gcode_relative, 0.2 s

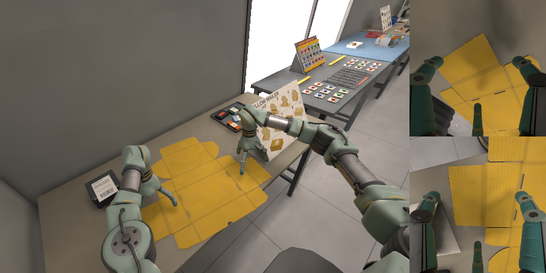R 548 -352 60, -12 2 -99, 65 76 -6, 142, tips 0 -82 147, 71 41 147, -71 41 147. L 639 87 58, -12 2 -99, 98 -18 -12, 136, tips 0 76 146, 66 -38 147, -66 -38 147. Base. Camera 194 145 703, 63 -45 -64, -62 -78 -6

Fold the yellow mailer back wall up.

T1 G91 G1 X0.0 Y2.4 Z-21.6 A0.0 B0.0 C0.2 S142.1
T2 G91 G1 X-3.1 Y0.3 Z-21.4 A0.1 B0.1 C0.5 S135.7
